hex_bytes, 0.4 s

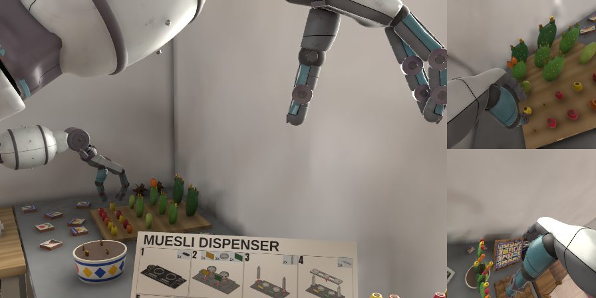R 153 69 550, 10 99 -3, 95 -10 -28, 119, tips 21 -14 152, 30 130 154, 6 130 155. L -408 560 1775, 0 100 1, -87 0 -49, 33, tips 21 -31 154, 34 -84 154, 9 -85 154. Camera 629, 0 21 98, 100 -1 0

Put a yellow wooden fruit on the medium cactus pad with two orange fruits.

7FF80080080080080000080080080080080080080080080080C81088E800800800CE480A7A180080082F80080083F801
